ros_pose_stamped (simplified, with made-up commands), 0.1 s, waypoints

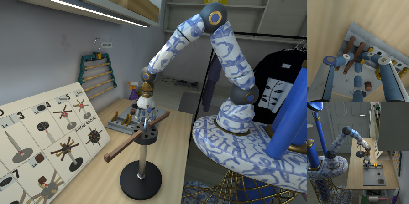R 481 69 910, 0 -1 -100, 100 -1 0, 24, tips 0 -20 146, 17 10 147, -17 10 147. Base. Camera 278 676 1316, 24 -88 -41, -95 -30 9
pose: {position: {x: 0.4807, y: 0.0685, z: 0.9095}, orientation: {x: 0.710, y: 0.704, z: -0.002, w: 0.003}}
gripper: {position: 0.0236}
thumb: {thumb_x: 0.0000, thumb_y: -0.0198, thumb_z: 0.1464}
index: {index_x: 0.0174, index_y: 0.0100, index_z: 0.1466}
middle: {middle_x: -0.0170, middle_y: 0.0096, middle_z: 0.1466}
base: {forward: 0.0000, left: 0.0000, turn_left: 0.000}

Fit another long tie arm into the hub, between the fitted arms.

pose: {position: {x: 0.4808, y: 0.0687, z: 0.8871}, orientation: {x: 0.707, y: 0.707, z: -0.001, w: 0.003}}
gripper: {position: 0.0237}
thumb: {thumb_x: 0.0000, thumb_y: -0.0200, thumb_z: 0.1465}
index: {index_x: 0.0177, index_y: 0.0103, index_z: 0.1468}
middle: {middle_x: -0.0173, middle_y: 0.0098, middle_z: 0.1467}
base: {forward: -0.0001, left: 0.0000, turn_left: 0.000}
